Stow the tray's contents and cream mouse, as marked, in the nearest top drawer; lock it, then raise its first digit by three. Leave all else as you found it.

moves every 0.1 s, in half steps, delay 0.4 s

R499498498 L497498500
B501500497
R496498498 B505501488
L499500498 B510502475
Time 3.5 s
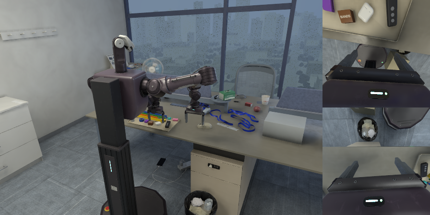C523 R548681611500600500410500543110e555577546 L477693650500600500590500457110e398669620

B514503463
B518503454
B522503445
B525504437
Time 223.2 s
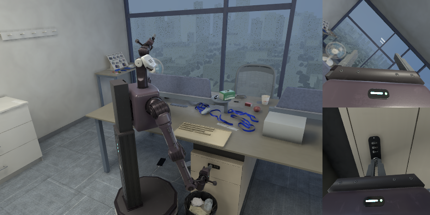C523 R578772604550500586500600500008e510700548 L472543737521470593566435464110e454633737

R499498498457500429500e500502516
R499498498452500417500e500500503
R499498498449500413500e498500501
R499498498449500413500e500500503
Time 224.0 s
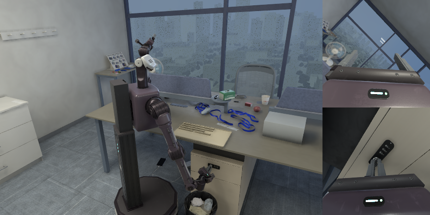C523 R578772604550500586565566462008e510701552 L472543737521470593566435464110e454633737

R497496500488500479500e499500493
R497496500494500489500
hold
hold
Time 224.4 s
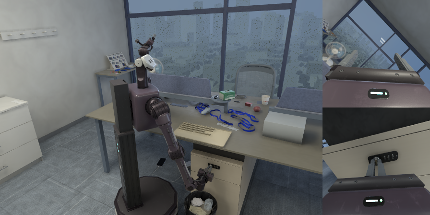C523 R578772604550500586586508450008e510701553 L472543737521470593566435464110e454633737

R497498500499500496538
hold
hold
hold
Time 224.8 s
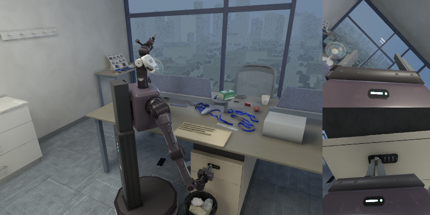C523 R578772604551500586586498449008e510701552 L473543737521470593566435464110e454633737

hold
hold
hold
hold
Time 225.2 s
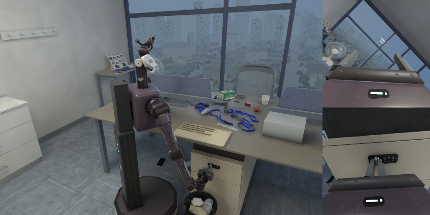C523 R578772604551500586586498449017e510701552 L472543737521470593566435464110e454633737

R500500500
R503510500501500504500
R504518505504500507500
R505512512504500505500
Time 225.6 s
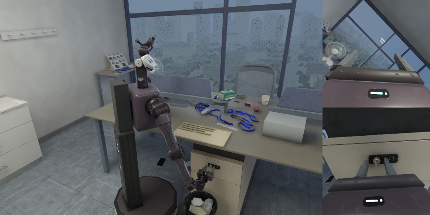C523 R578772604551500586586497449046e510701552 L472543737521470593566435464110e454633737

R507502515e505498506
R506498511e504498499
R504496505e505498496
R507486505e505496481
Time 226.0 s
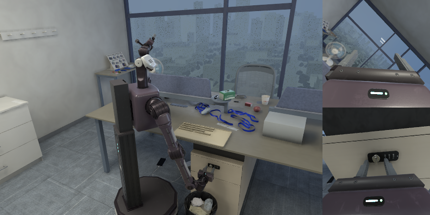C523 R579774605551500586586500449046e510701554 L472543737521470593566435464110e454633737

R505476503e506494464
R507468505
R504470505
R502478506
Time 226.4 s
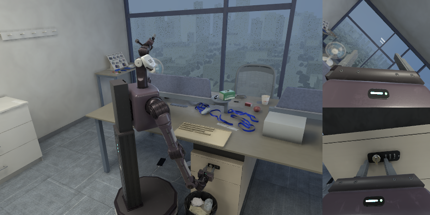C523 R579775607551500586586501449045e510701554 L472543737521470593566435464110e454633737

R503488503
R497492497
R490494485502498499540
R480502467500498500540
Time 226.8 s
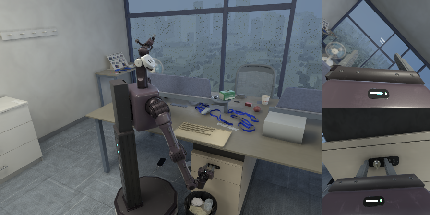C523 R579771606551500586586501449045e512699545 L472543737521470593566435464110e453633737

R476506455500500500540
R474508449502500499540
R474508446502500499540
R480506460500500500529
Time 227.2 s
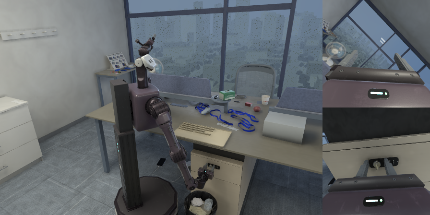C523 R579769605550500586586501450046e512698542 L473543738521470593567435464110e453633737

R488504476
R495500488
hold
hold
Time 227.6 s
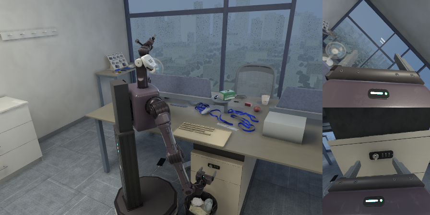C523 R573771593550500586586501450103e507699540 L472543737521470593566435464110e454633737

hold
R507488502497500500460
R508480501493500504460
R508472494488500507460
R504466489485500510500
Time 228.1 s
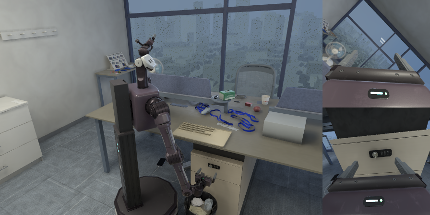C523 R572772591550500586586501450110e506700540 L472543737521470593566435464110e454633737

R505462488482500512500e573408419
R507452489477498513460e572394430
R508444488476498515460e555384431
R506432485473500517460e534376431
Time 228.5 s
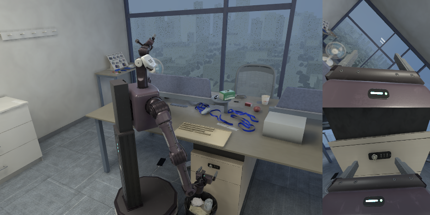C523 R574768591550506586586500449110e514692528 L472543737521470593566435464110e453633737

R506418485471500519465
R503410485470498520500
R497406487470498520500
R495404488471498519500
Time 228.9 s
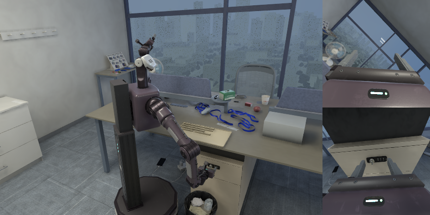C523 R576758588549525583586500449059e528669511 L473543737521470593566435464110e453633737

R496406485471498519500
R497406484470498520500
R499406486470498520500
R502414490468498518500
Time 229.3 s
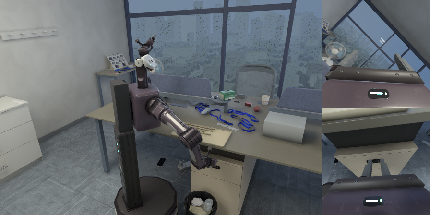C523 R577742585545548575586501448024e525641496 L473543737521470593566435464110e453633737

R509422495468500518500
R519430505470500520500
R528438515468500521500
R542446532468500521500
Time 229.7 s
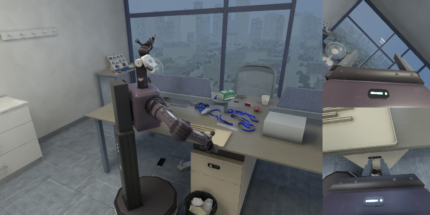C523 R576718581535572560586501449024e513627489 L472543737521470593566435464110e453633737

R556456549470500520500e640524600
R566470565471500519500e636502624
R568482573473500517500e620472639
R565490576474500516500e598442650 Le494500502
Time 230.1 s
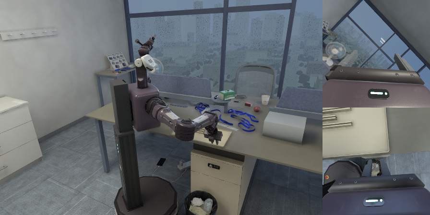C523 R580703581523589540586500449024e522630493 L472543737521470593566435464110e453633737

R567492572473502514500e574426662
R560496557478502511500e548436652
R545500545484500508500e526458629 Le506502501
R526512528491500505500e512482586
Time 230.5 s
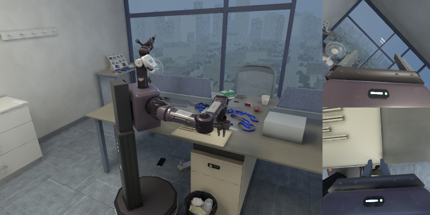C523 R594697593510598519586501450024e549631518 L473543737521470593567435464110e453633737

R511518514e505500540
R503514503e501502514
R499506498e502504509
hold
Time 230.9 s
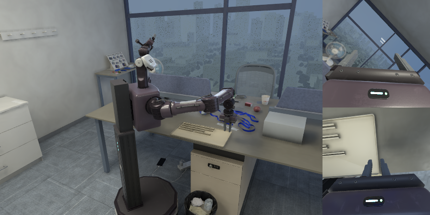C523 R607696606500600501586500449024e560617549 L472543738521470593566435464110e454633737

hold
R499508498500500500490
R497518497e501502507
R499534496e501502507
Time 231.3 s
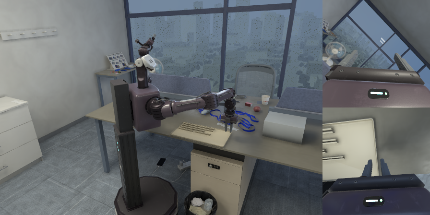C523 R609699608500600500586500449024e561617553 L472543737521470593566435464110e454633737

R499546496e502506512
R497550497500498500500e502508512
R499542498
R499530498
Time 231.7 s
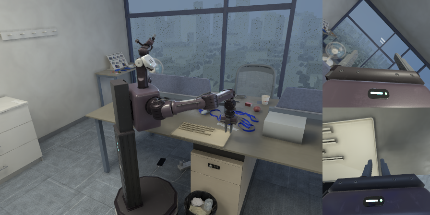C523 R609701608500600500586500449024e561617554 L472543737521470593566435464110e454633737

R499520498
R499510498
hold
hold
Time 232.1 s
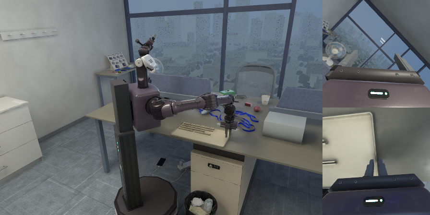C523 R609711607500600500586500450014e561619555 L473543737521470593566435464110e454633737

R497498497499500498486
hold
hold
hold
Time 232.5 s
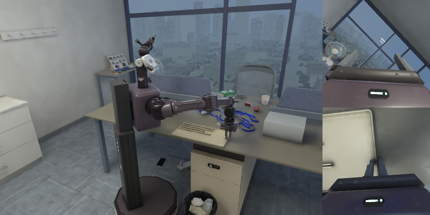C523 R609715607500600500586500450014e561621556 L472543737521470593566435464110e454633737

hold
hold
hold
hold
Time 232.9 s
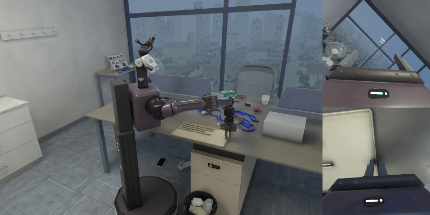C523 R609715607500600499586499450008e561620556 L472543737521470593566435464110e454633737

B497503500
B490513500
B481525500
B474535500
B469541500
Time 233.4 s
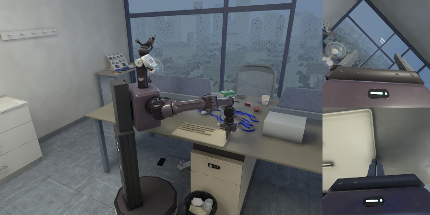C523 R609715607500600499586499450003e561620556 L472543737521470593566435464110e454633737

B468542500
B472537500
R502502496501500502500 B479528500
R505504496 B488517500
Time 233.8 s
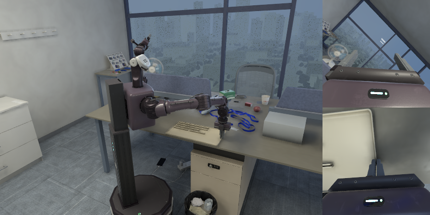C523 R599715612501600499586499449003e551620561 L463543742521470593567435464110e444633742

R505502496
hold
hold
hold
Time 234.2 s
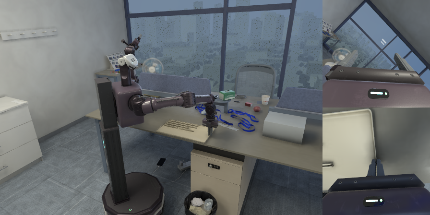C523 R579714624501600499586499450003e533621572 L441543755521470593566434464110e425633753

hold
hold
hold
hold
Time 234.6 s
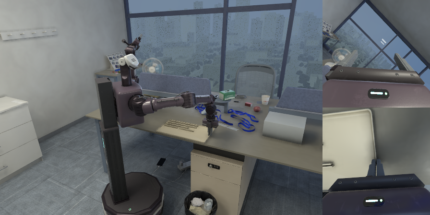C523 R579715624499600500586500450003e531620573 L443543754521470593567435464110e424633754

R491498502
R481496508
R466496518
R452498527
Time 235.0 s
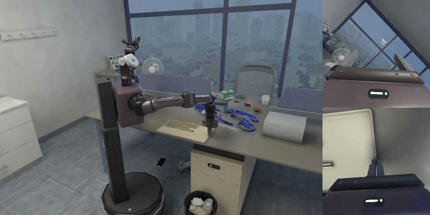C523 R579715624500600500586500450003e531620572 L443543754521470593566435464110e424633753

R437498537
R422498544
R416498546
R416498549e499488521
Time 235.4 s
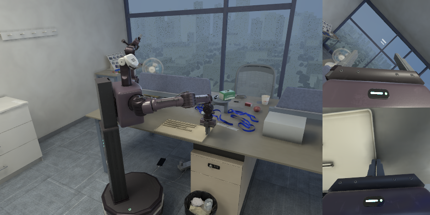C523 R574715627500600500586499449003e531620572 L443543754521470593566435464110e424633754

R416498549e498480533
R417498550
R421498555
R425498560
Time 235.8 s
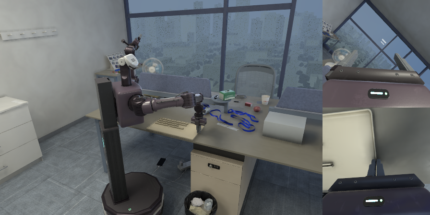C523 R557715637500600500586500449003e531620572 L442543754521470593566435464110e424633754

R429498561e496502561
R431498565e489486569
R433498566e485486572
R436498561
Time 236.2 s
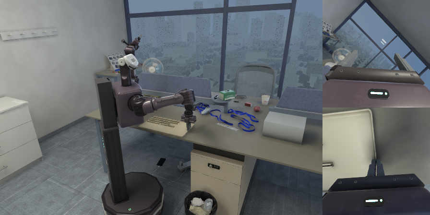C523 R541714647500600500586500449003e531618579 L442543754521470593566435464110e424633754

R443498550
R454498535
R467498522
R479498512502500499521
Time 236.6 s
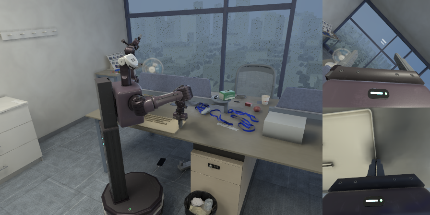C523 R524715664500600499586500450003e529617594 L442543755521470593566435464110e424633754

R490498503
R494498499501500502500
hold
hold
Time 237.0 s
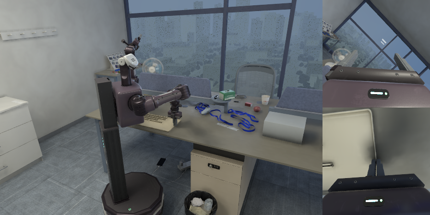C523 R515715671501600500586499450003e526618603 L442543755521470593566435464110e424633754

hold
hold
hold
hold
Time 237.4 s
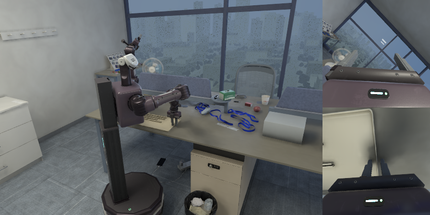C523 R514714672500600500586500449024e526618604 L442543755521470593566435464110e424633754

R500498497
R502498496
hold
R499500496
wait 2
R499490498e497488503
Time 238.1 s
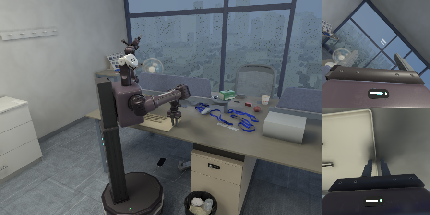C523 R514714671500600500586500449024e526618603 L442543755521470593566435464110e424633754

R499476498e493470504
R499458496e492460499
R496442493500500500540e492460494
R491426486500500500540e489444483
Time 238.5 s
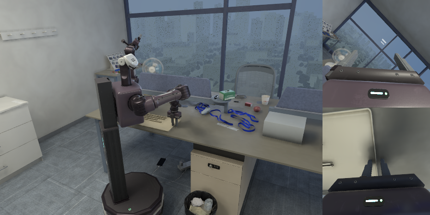C523 R514714671500600500586500449024e526618603 L442543755521470593566435464110e424633754

R487420477500500500540e487436475
R486426473500500500540e488448473
R487440475500500500540e488456476
R490458482500500500540e486462486
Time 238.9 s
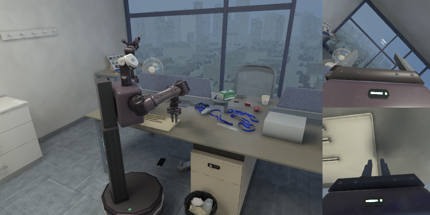C523 R514706671500600500586500449024e525610602 L442543755521470593566435464110e424633754

R494476489498500501530e488474495
R495490494e493488498
R497496497500500500500
hold
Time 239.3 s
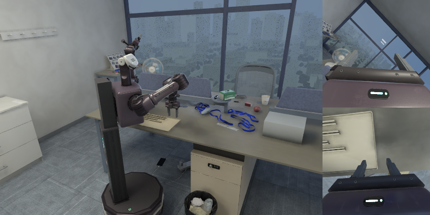C523 R511689665501600500586500450067e522597596 L442543754521470593566435464110e424633754

hold
hold
hold
hold
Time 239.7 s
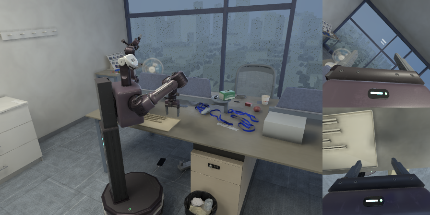C523 R511687665500600500586500449090e520594594 L442543755521470593566435464110e424633754

hold
hold
hold
hold
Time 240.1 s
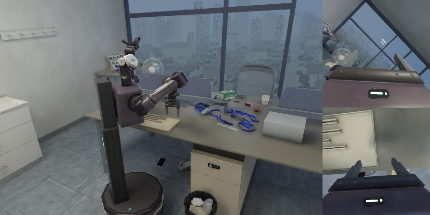C523 R511687665500600500586500449090e520594594 L442543755521470593566435464110e424633754

hold
hold
hold
hold
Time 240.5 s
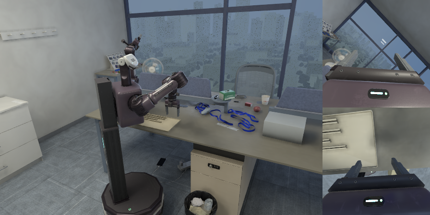C523 R511687665500600500586500449090e520594594 L442543755521470593566435464110e424633754

done
